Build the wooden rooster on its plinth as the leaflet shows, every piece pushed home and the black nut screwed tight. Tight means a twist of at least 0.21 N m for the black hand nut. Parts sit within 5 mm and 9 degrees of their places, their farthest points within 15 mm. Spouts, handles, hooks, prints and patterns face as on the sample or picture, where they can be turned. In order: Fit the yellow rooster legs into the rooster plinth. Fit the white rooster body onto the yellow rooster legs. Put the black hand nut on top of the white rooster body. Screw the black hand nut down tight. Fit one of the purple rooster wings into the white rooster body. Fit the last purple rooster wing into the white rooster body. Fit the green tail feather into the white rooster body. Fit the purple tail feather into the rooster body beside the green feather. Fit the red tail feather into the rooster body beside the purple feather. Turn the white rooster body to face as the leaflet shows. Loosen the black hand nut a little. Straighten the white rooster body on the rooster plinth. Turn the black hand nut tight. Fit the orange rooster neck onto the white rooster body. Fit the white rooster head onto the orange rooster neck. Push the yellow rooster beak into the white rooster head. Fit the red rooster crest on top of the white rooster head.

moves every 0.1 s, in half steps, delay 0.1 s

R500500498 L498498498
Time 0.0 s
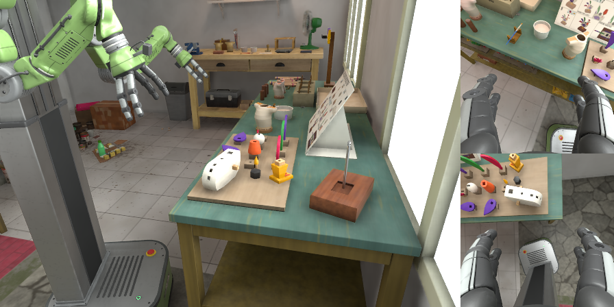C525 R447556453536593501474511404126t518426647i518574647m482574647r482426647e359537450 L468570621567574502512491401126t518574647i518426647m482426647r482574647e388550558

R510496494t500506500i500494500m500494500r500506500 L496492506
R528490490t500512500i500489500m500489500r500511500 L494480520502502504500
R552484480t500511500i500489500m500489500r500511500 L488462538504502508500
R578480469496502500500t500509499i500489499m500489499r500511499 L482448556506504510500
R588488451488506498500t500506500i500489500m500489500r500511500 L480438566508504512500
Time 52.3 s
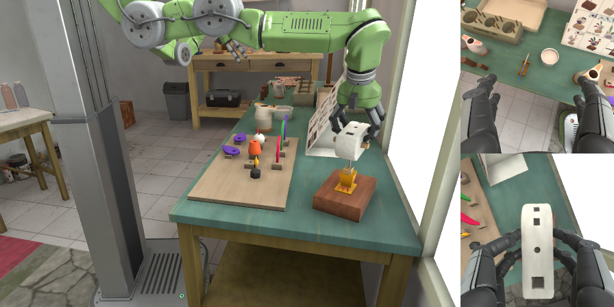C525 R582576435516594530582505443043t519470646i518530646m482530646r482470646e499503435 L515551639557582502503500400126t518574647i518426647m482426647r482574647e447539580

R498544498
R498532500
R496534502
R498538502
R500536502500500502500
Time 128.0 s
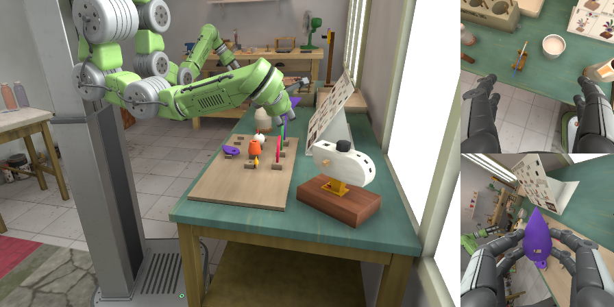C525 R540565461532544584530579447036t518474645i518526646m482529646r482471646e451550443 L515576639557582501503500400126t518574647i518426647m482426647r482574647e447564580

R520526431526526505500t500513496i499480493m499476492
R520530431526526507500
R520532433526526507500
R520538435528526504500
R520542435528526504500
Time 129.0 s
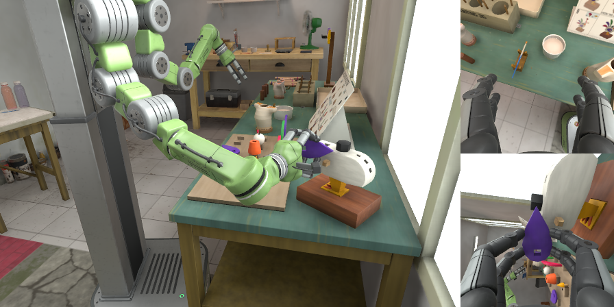C525 R553584426566508574504599485036t519474645i518526646m482529646r482471646e455558430 L515576639557582501503500400126t518574647i518426647m482426647r482574647e447564580

R526542459520520505500
R527532477514516505500
R528520492510512503500
R516508501
hold
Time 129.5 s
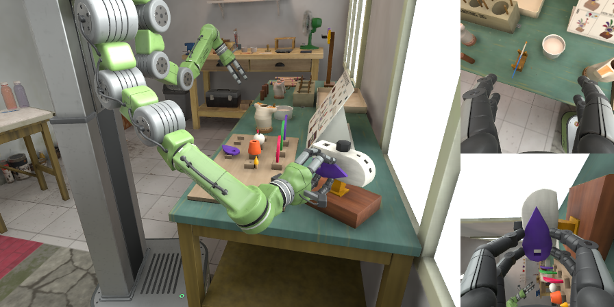C525 R560593419576500565500600500036t519474645i518526646m482529646r482471646e460561425 L515576639557582502503500400126t518574647i518426647m482426647r482574647e447564580

R498498502
hold
hold
hold
R506500506500502498500
R513502513500502496500
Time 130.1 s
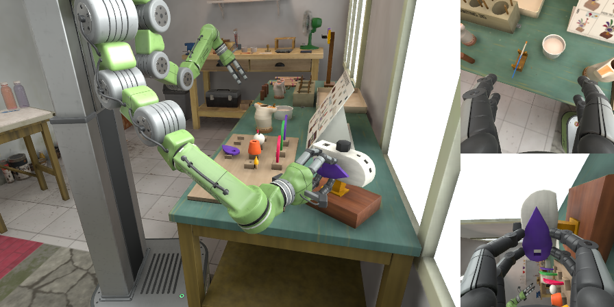C525 R561593419576500565500600500036t519474645i518526646m482529646r482471646e460561426 L515576639557582502503500400126t518574647i518426647m482426647r482574647e447564580

R513502515500502496500
R511500511
hold
hold
hold
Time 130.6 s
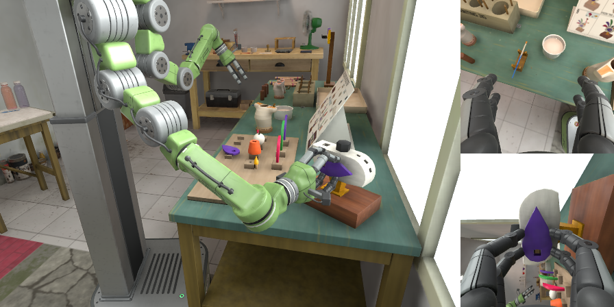C525 R563593422577499564502600500036t519474645i518526646m482529646r482471646e461562427 L515576639557582502503500400126t518574647i518426647m482426647r482574647e447564580

Rt500506499i499490498m499488497r499513497
Rt500501500i500500501m500499500r500501500
Rt500499500i500501500m500501500r500499500
Rt500499500i500501500m500502500r500499500
Rt500498499i500502499m500502500r500499500
Rt500498500i500502500m500502500r500498500
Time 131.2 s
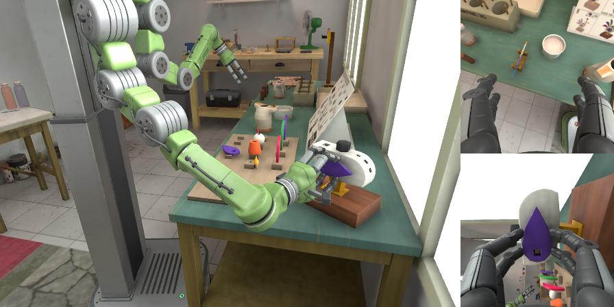C525 R563593422577499564502600500041t519472646i518528646m482531646r482468646e461562427 L515576639557582502503500400126t518574647i518426647m482426647r482574647e447564580

Rt500490500i500510500m500508500r500492500
Rt500491501m500507500r500492500
Rr500495500
hold
hold
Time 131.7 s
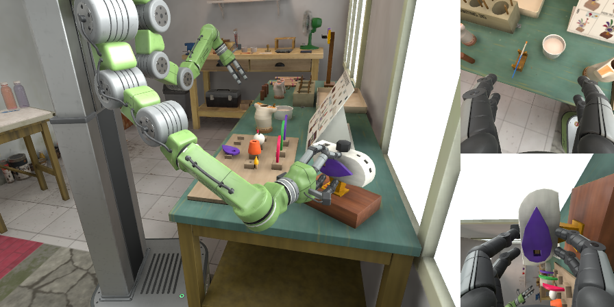C525 R563593422577499564502600500060t519462646i518538646m482538646r482461646e461562427 L515576639557582502503500400126t518574647i518426647m482426647r482574647e447564580

R483498487
R469498474
R460494468494496496500
R460490470486490495500t500497500i500503500m500503500r500498500
R475482479477486491500t500492500i500509500m500508500r500492500
R490480495473482489500t500487500i500514500m500513500r500487500
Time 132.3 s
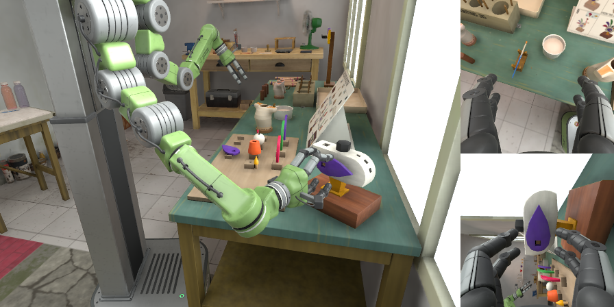C525 R556592416575501566504600495061t519461647i518538646m482539646r482461646e459561424 L515576639557582502503500400126t518574647i518426647m482426647r482574647e447564580

R500478504469480490500t500489500
R502478508469478490500m500507500
R502476508467478488500
R502478508469478488500
R502478508469478488500
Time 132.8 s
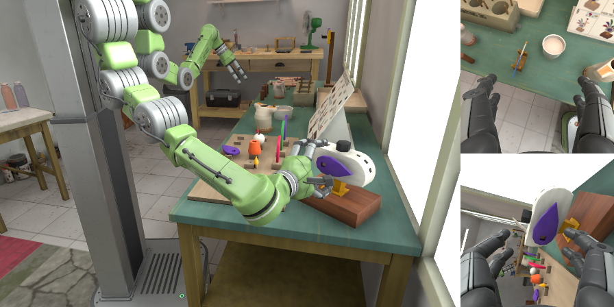C525 R556587417563513577516594471088t519448647i518552646m482551646r482449647e463557420 L515576639557582502503500400126t518574647i518426647m482426647r482574647e447564580

R502478508469478490500
R502480508469478490500
R502482508469478490500
R502482508469478488500
R502480508469478488500
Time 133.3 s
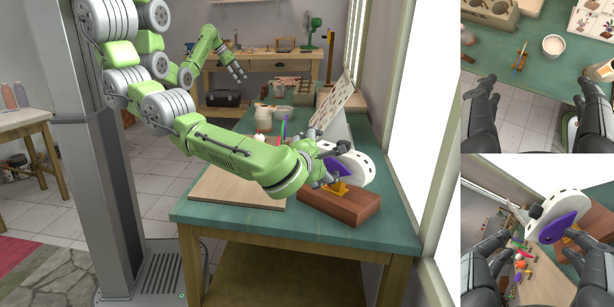C525 R556583419549530582533581451088t519448647i518552646m482551646r482449647e468552418 L515576639557582502503500400126t518574647i518426647m482426647r482574647e447564580

R500482508469478488500
R503482510471478488500
R503484510471478490500
R502484508471476490500
R500486508469476488500
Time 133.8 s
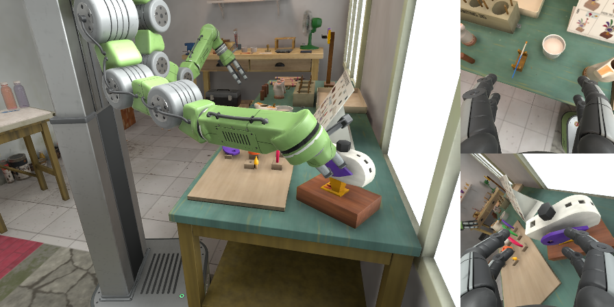C525 R557579421537547580552561440088t519448647i518552646m482551646r482449647e473547419 L515576639557582502503500400126t518574647i518426647m482426647r482574647e447564580

R501488510469476488500
R501488512471476490500
R503488510471476490500
R503488510471476488500
R501490510471476488500
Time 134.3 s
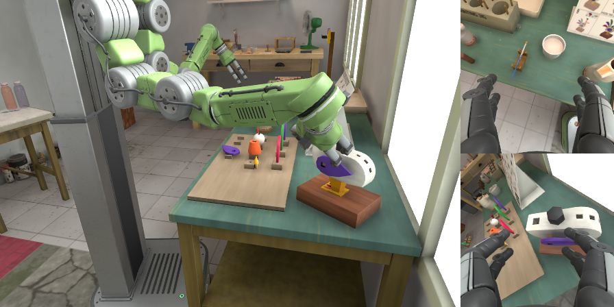C525 R558577423526564572570538440088t519448647i518552646m482551646r482449647e477543421 L515576639557582502503500400126t518574647i518426647m482426647r482574647e447564580

R501492510473476489500
R501494510473476489500
R503494510471474490500
R501496510471474490500
R501496510473474489500
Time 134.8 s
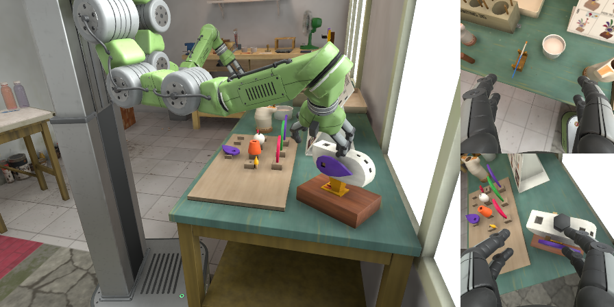C525 R558576426519579559586516451088t519448647i518552646m482551646r482449647e480542425 L515576639557582502503500400126t518574647i518426647m482426647r482574647e447564580

R501498512473474489500
R503496512473474489500
R501498512473474491500
R501498510471474492500
R501498510471474492500e505500524
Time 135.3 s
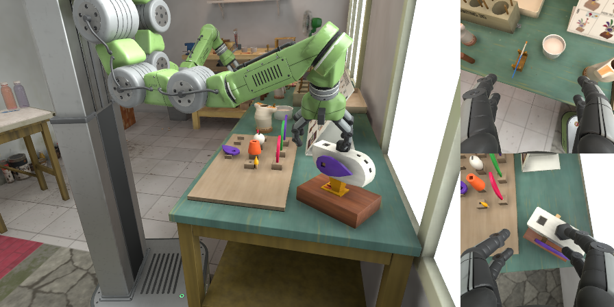C525 R559576428515589542596498471088t519448647i518552646m482551646r482449647e482543430 L515576639557582502503500400126t518574647i518426647m482426647r482574647e447564580

R501498512471472492500e503498526
R501498512473472491500e501498526
R501498510473474491500e499502526
R501496510472474494500
R499500512472474494500
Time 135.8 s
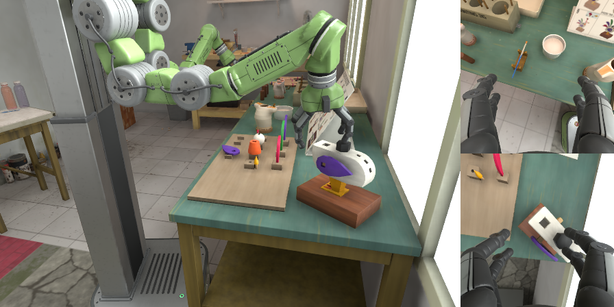C525 R560575430514596522599486497088t519448647i518552646m482551646r482449647e482543437 L515576639557582502503500400126t518574647i518426647m482426647r482574647e447563580

R501498512472474494500
R501500512472474494500e496512528 Le502502500
R501498512472474494500
R499500512472474496500
R499500512472476496500
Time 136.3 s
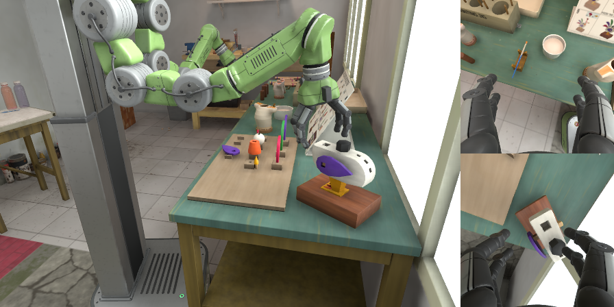C525 R561575433517599500595483525088t519448647i518552646m482551646r482449647e481546444 L515576639557582502503500400126t518574647i518426647m482426647r482574647e447563580

R501498512470476496500
R501500510472476496500
R498500506482484497500
hold
R498498498
